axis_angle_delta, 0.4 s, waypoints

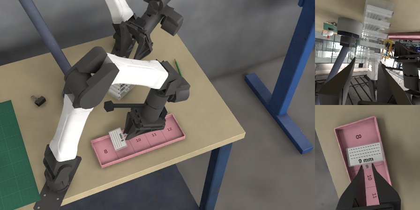R 209 -112 45, -27 -19 -94, -59 81 1, 19. L 135 130 115, -33 -88 -33, 94 -35 0, 50. Camera 480 -834 1127, -15 62 -77, 96 27 2

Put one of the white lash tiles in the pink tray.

right position: 0.1 -0.5 -0.6; rotation: 0.12 0.04 0.99 1.6; gripper: 1.6
left position: 0.0 0.0 0.0; rotation: 0.83 0.48 -0.30 0.1; gripper: 4.6
